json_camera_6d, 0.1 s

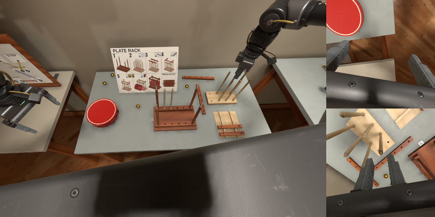R 384 -178 681, 0 49 87, -46 78 -43, 26. L -439 27 486, 0 48 88, -33 83 -45, 110. Base. Head -11 61. Camera 1572, 0 -48 -88
{"right": {"position": [0.384, -0.178, 0.681], "rotation": [0.887, 0.401, -0.227, -0.461, 0.777, -0.429], "gripper": 0.026}, "left": {"position": [-0.439, 0.027, 0.486], "rotation": [0.944, 0.291, -0.157, -0.330, 0.829, -0.452], "gripper": 0.110}, "base": [0.000, 0.000, 0.000], "head": [-0.186, 1.069]}

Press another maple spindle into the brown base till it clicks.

{"right": {"position": [0.383, -0.178, 0.680], "rotation": [0.887, 0.400, -0.230, -0.461, 0.778, -0.426], "gripper": 0.026}, "left": {"position": [-0.440, 0.027, 0.487], "rotation": [0.944, 0.290, -0.158, -0.330, 0.829, -0.452], "gripper": 0.110}, "base": [0.000, 0.000, 0.000], "head": [-0.186, 1.069]}
